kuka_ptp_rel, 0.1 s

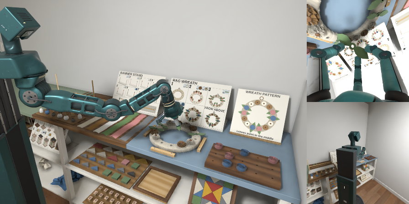R joints -2 68 53 2 -100 -79, 742 121 1032, 35 66 -66, -13 73 67, 44, tips 0 -47 153, 25 15 157, -12 7 152. Torso joints 586. Base. Camera 557 -905 1535, 5 92 -38, 100 -5 0

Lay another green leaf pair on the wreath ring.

PTP_REL {A1 0.44, A2 -0.54, A3 0.39, A4 2.26, A5 -1.77, A6 7.58}
GRIP(28.8)
